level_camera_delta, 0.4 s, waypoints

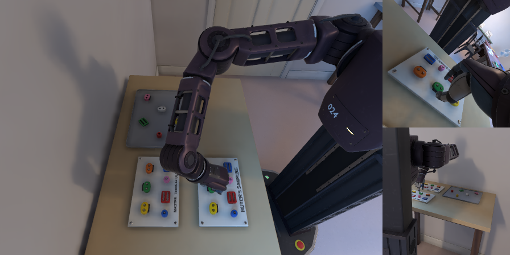R 91 574 242, 0 100 0, 100 0 6, 20, tips 13 16 104, 13 62 105, 6 36 59, -9 34 52, -18 33 46. Base. Camera 622, 4 79 61, 100 -5 0

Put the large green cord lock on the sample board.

R497463543500547500499t499500500i500500500m500500502r500500502l500499501 B500500500
